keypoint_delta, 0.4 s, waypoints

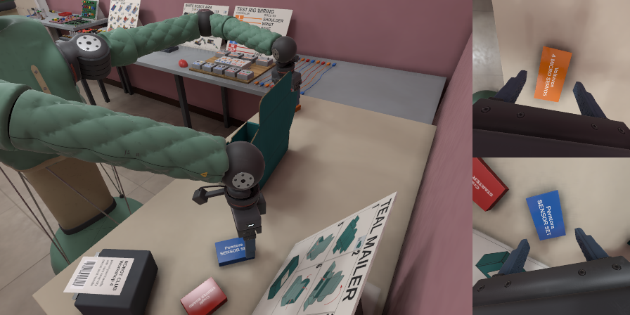R -12 530 381, 0 100 0, -22 0 98, 81. L 178 526 1031, 13 99 11, 68 0 -73, 83. Base. Camera 586, -4 62 78, 100 6 0

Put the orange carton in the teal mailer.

R500500500 L502543498 B500500500
